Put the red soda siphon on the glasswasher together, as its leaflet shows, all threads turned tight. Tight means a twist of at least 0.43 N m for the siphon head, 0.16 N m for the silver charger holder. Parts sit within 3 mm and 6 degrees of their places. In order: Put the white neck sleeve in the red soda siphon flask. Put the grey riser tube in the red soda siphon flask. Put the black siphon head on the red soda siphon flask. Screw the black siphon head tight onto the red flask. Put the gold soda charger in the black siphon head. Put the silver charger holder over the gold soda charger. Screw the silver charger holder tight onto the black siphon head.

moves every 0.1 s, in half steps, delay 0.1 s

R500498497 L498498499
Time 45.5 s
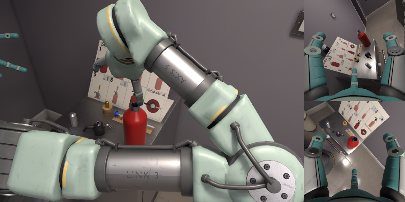C538 R491573371494575566599510497142t500418647i571541647m429541647e541561291 L390593415598516490489511401142t500582647i571459647m429459647e297626377

R513498510499498502500
R532500530499496504500
R559506558501494506500e513588571
R581516582505494506500e510608579 Le502500501
R591526595512498504500e500608568
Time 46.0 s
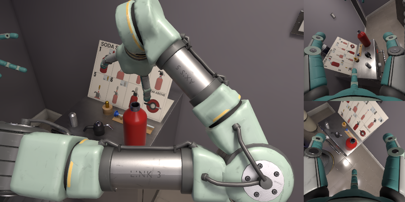C538 R498574380489574566599513501142t500418647i571541647m429541647e543573301 L389593415598516490489510401142t500582647i571459647m429459647e297626377

R594534598520504500500e493606548
R584534588522506497500e489592537
R569528571519506495500 L496496495
R547518547514506495500
hold
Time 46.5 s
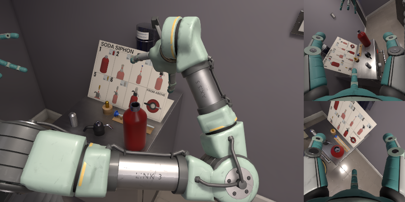C538 R515580398491565575599513500142t500418647i571541647m429541647e541590308 L390593415598516490489511401142t500582647i571459647m429459647e296625377

hold
R500496500
hold
hold
B500500499
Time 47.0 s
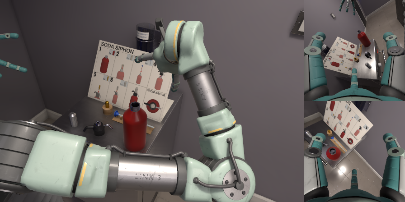C538 R516580399492564576599513499142t500418647i571541647m429541647e541591308 L389593415598516490489510401142t500582647i571459647m429459647e296625377

B501501493
B502502481
B503504468
B505506456
B506507445
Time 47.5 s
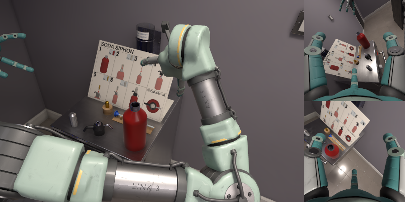C538 R523580390499564577599513491142t500418647i571541647m429541647e540591297 L398593416597516482480511403142t500582647i571459647m429459647e302625387

B507507436
B508508429
B509509425
B509509422
B509509422
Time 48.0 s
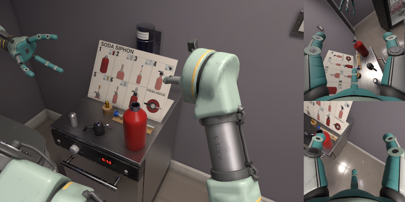C538 R537580363517564575594513468142t500418647i571541647m429541647e533591272 L422593417590516460458510410142t500582647i571459647m429459647e319625408

B508509424
B508509428
B507508434
B506507443
B505506453
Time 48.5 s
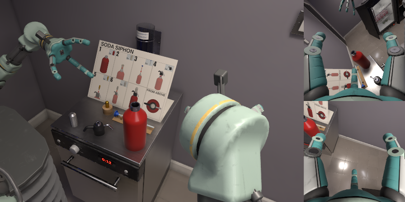C538 R544580328536564568582513445142t500418647i571541647m429541647e517591241 L448593412576516438436510424142t500582647i571459647m429459647e347625430

R497498498 B504504464
B503503477
B501501490
hold
hold
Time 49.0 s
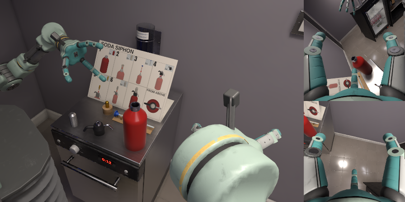C538 R545580316542564564577513437142t500418647i571541647m429541647e507591230 L457593408570516431429510430142t500582647i571459647m429459647e360625437

hold
hold
hold
R497500500 L497500500
R496512499e502514501 L496512499e503514500
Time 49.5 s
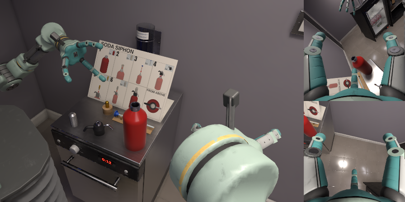C538 R545581316542564564577513437142t500418647i571541647m429541647e507591230 L456593408570516431429510430142t500582647i571459647m429459647e360625437

R496528499e502530501 L496528499e503532500
R497548498e500550500 L498548499e501548498
R498560499e499562502 L498560499e500556497
R498558499e499560502 L498558499e500556497
R496554499e499556502 L497554500e500554500
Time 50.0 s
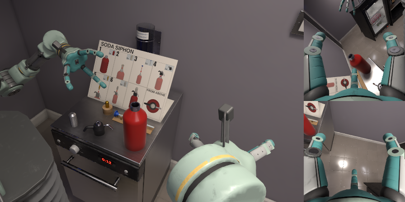C538 R545591316542564564577513437142t500418647i571541647m429541647e507601230 L456603408570516431429510430142t500582647i571459647m429459647e360635436

R496548499e502550501 L497548500e502552501
R496550499e502552501 L497550500e502552501
R496548499e502550501 L497548500e503552502
R497540498e503542500 L497540500e506548505
R497524498 L497524500e506534505
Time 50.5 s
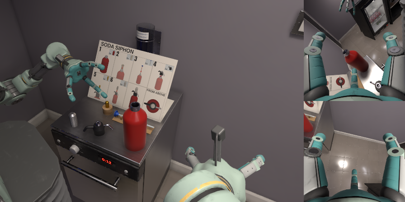C538 R545601316542564564577513437142t500418647i571541647m429541647e507612230 L456614408570516431429510430142t500582647i571459647m429459647e360646437

hold
hold
hold
R497498500
hold
hold
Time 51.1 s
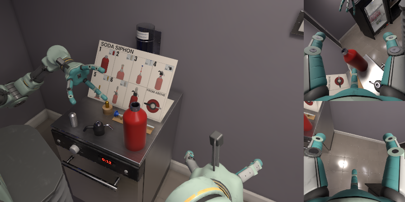C538 R545603316542564564577513437142t500418647i571541647m429541647e507613230 L456615408570516431429511430142t500582647i571459647m429459647e360648437

L483498519494488508500t500493500i494503500m506503500
L466498544485478516500t500488500i489506500m511506500
L445502578477466523500t500489500i490506500m510506500
L431504603473460525500t500491500i491506500m509506500
L422508621472458524500t500494500i490506500m509506500
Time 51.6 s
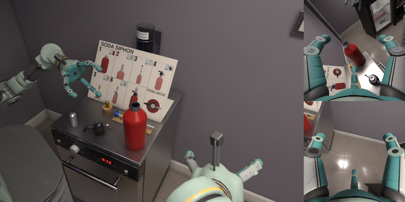C538 R545603316542564564577513437142t500418647i571541647m429541647e507613230 L450615419579518441441495419120t500569647i559466647m441466647e349646437

L419510627470458522500t500495500i490505500m510505500e403480491
L421514631470458522500t500495500i490505500m510505500e414482487
L424518631470460520500t500493500i490506500m510505500e426480488
L427520633469460517500t500492500i490506500m510506500e436478488
L430524633468460516500t500492500i490506500m510506500e447480490
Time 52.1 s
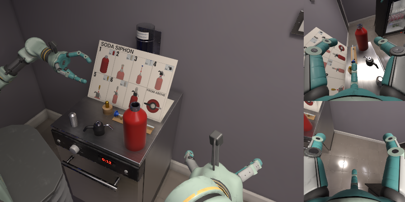C538 R545603316542564564577513437142t500418647i571541647m429541647e507613230 L435618444590520461467471410094t500560647i545474647m454473647e333643436

L435526634467458513500t500492500i490506500m510506500
L441530636466458512500t500491500i490506500m510506500
L448532637464456510500t500492500i491505500m509506500
L455536637463456509500t500489500i495503500m505503500
L463538636460454507500t500488500i496502500m504502500
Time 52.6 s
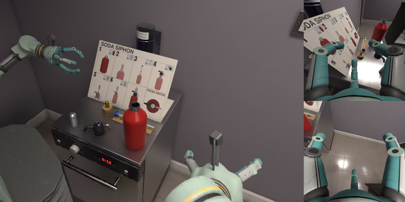C538 R545603316542564564577513437142t500418647i571541647m429541647e507613230 L422625477597522486500445417061t500545647i530482647m469483647e324638434

L473542636459454504500i499501500m501501500
L490548634456452501500t500494498i490506497m511506497
L507550632454450497500t500496500i499500500m501500500
L530554622452448493500t500494499i494503498m506503498
L550556612452446491500t500499501i504498501m496498501e592528515
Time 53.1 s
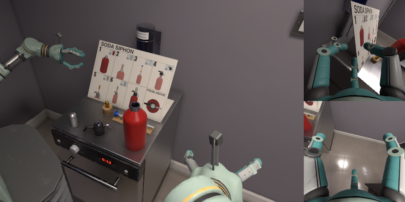C538 R545603316542564564577512437142t500418647i571541647m429541647e507613230 L421636506597522512525421444044t500533646i525485646m475485646e333639438

L575556596453448486500
L596556582452448483500
L616552562453450479500
L630550545456452479500
L629544526460458477500
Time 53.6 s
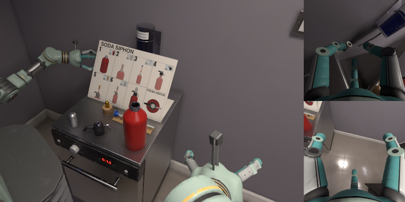C538 R545603316542564564577512437142t500418647i571541647m429541647e507613230 L437647523591520537529406481049t500533647i528484647m472484647e350644439

L617538515467462477500
L588528504475470480500
L557520501481478485500
L528510499490486490500
L513506500494492495500
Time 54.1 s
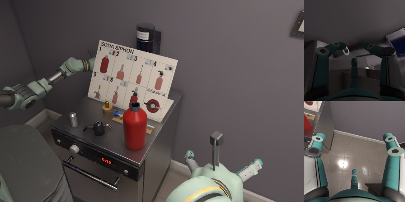C538 R545603316542564564577513437142t500418647i571541647m429541647e507613229 L458655527583518553516402508049t500533647i528484647m472484647e372649435

L504502498497496498500
hold
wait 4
L497496498
L497494498
hold
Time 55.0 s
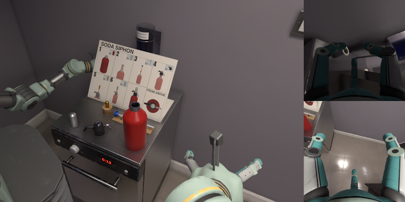C538 R545603316542564564577513437142t500418647i571541647m429541647e507613229 L458656527582518555515402510049t500533647i528484647m472484647e373649435

hold
hold
L508510503
L517522511501498498500
L525536514
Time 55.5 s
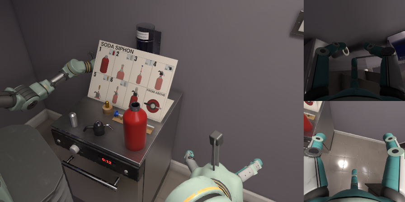C538 R545603316542564564577513437142t500418647i571541647m429541647e507613230 L459657527582517555515402510049t500533647i528484647m472484647e375649435

L525540514
L520536510
L515528507
L508516503
hold
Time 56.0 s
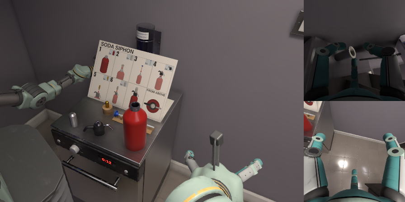C538 R545603316542564564577513437142t500418647i571541647m429541647e507613229 L464664530582517555514401509049t500533647i528484647m472484647e384645435

hold
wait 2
Li496502501m504502501
hold
Li496502501m504502501
Li495503500m505503500
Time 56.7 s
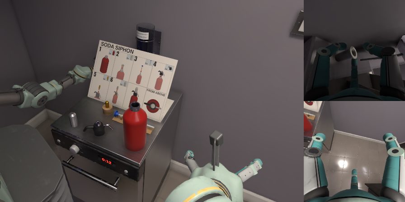C538 R545603316542564564577513437142t500418647i571541647m429541647e507613229 L464665530582517555514401509045t500533647i525485648m475485648e384644435

Li494503499m506503499
Li494503499m505503499
hold
hold
Li498502499m503502499
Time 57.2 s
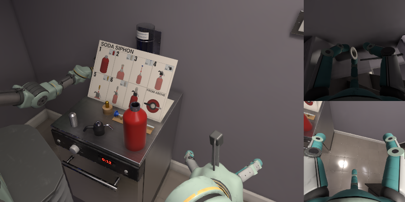C538 R545603316542564564577513437142t500418647i571541647m429541647e507613229 L464665530582517555514401509036t500533647i519489647m480489647e384644435

Li497502499m505502499
Li496502498m506502498
Li495502498m506502498
Li494501498m506501498
Li493500498
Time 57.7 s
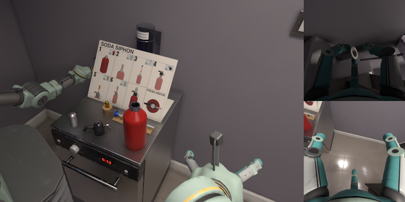C538 R545603316542564564577513437142t500418647i571541647m429541647e507613229 L464665530582517555514401509034t500533647i519490647m482490647e384644435

L494484498500502500500
L490462500499506502500
L473432502499514502500
L448404505499522504500
L425386503499528504500
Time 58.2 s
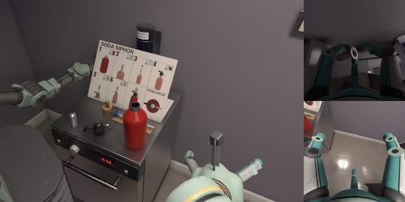C538 R545603316542564564577513437142t500418647i571541647m429541647e507613229 L462658531584518551515402509034t500533647i519490647m482490647e379642438

L407376499500532507500e421442543
L403376488500534507500
L403376478498536506500
L407380464498536506500
L413382448499538504500
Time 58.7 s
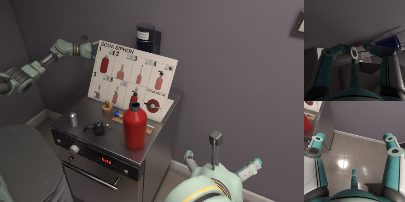C538 R545603316542564564577513437142t500418647i571541647m429541647e507613229 L444634529592522531522403505034t500533647i519490647m482490647e361629447

L425388430499540504500
L440394414498542503500
L460406398498544503500
L478416384499546502500
L496430374497544500500
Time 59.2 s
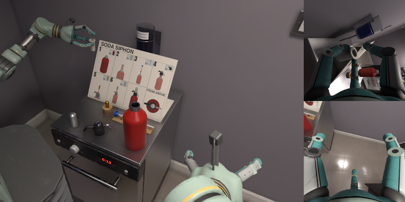C538 R545603316542564564577512437142t500418647i571541647m429541647e507613230 L431612512597525503525403499034t500533647i519490647m482490647e347619449

L514442367498544499500
L531454362498542499500e502512497
L542464361498540499500
L553472362497538498500
L561476362497536498500
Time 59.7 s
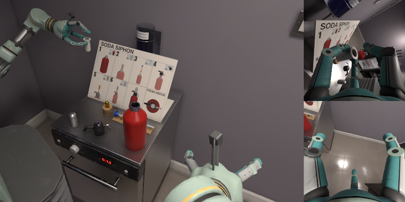C538 R545603316542564564577512437142t500418647i571541647m429541647e507613229 L435601484593525474524403493034t500533647i519490647m482490647e346621448

L569484364497536498500
L577488365497534498500
L581494368498534496500
L586496369498532496500e585532492
L589500372498530496500
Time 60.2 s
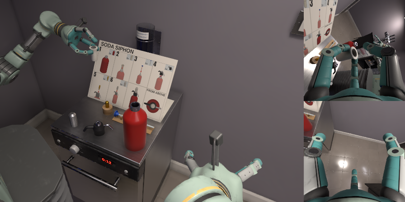C538 R545603316542564564577512437142t500418647i571541647m429541647e507613230 L451599455584523451520403489034t500533647i519490647m482490647e358627448

L592504374498528496500
L595506376498528496500
L598508379496528495500
L600512383496528495500
L602518384496528495500e616516461
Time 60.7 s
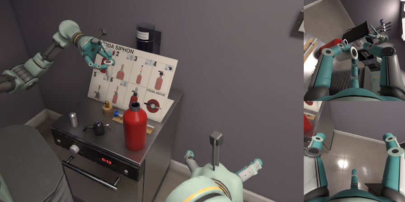C538 R545603316542564564577513437142t500418647i571541647m429541647e507613229 L468600431574520436516402487034t500533647i519490647m482490647e374631445

L599522392498524496500e611514457
L591526401498518499500
L574526423498512499500
L552524446
L529520469
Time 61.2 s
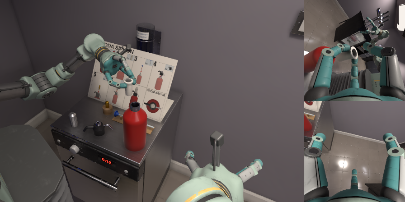C538 R545603316542564564577513437142t500418647i571541647m429541647e507613229 L490605407562517424511402487034t500533647i519490647m482490647e398634436

L511514486
L504508495
hold
L498500499
hold
